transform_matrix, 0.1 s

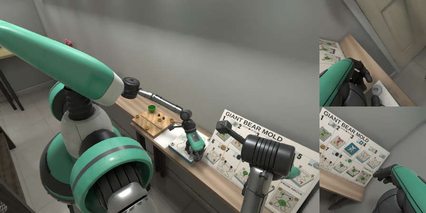R 338 -401 369, 0 0 -100, 100 0 0, 96, tips 15 -12 123, 21 106 124, 4 106 125, -13 107 122, -28 104 102. L 420 -79 52, -8 -1 -100, 7 100 -2, 16, tips 17 -25 107, 17 -68 108, 6 -43 74, -10 -40 65, -22 -40 59. Base. Camera -12 -479 810, 42 68 -60, 83 -55 -3
right matrix: -0.001 1.000 0.000 0.338 1.000 0.001 0.001 -0.401 0.001 0.000 -1.000 0.369; gripper: 0.096; thumb: 0.015 -0.012 0.123; index: 0.021 0.106 0.124; middle: 0.004 0.106 0.125; ring: -0.013 0.107 0.122; little: -0.028 0.104 0.102
left matrix: -0.994 0.068 -0.080 0.420 0.069 0.998 -0.010 -0.079 0.080 -0.015 -0.997 0.052; gripper: 0.016; thumb: 0.017 -0.025 0.107; index: 0.017 -0.068 0.108; middle: 0.006 -0.043 0.074; ring: -0.010 -0.040 0.065; little: -0.022 -0.040 0.059
base: 0.000 0.000 0.000

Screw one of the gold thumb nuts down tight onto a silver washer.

right matrix: -0.001 1.000 0.000 0.338 1.000 0.001 0.001 -0.400 0.001 0.000 -1.000 0.369
left matrix: -0.997 -0.020 -0.076 0.424 -0.019 1.000 -0.011 -0.067 0.077 -0.009 -0.997 0.075; index: 0.017 -0.069 0.108; middle: 0.007 -0.043 0.074; ring: -0.010 -0.040 0.066; little: -0.021 -0.039 0.059
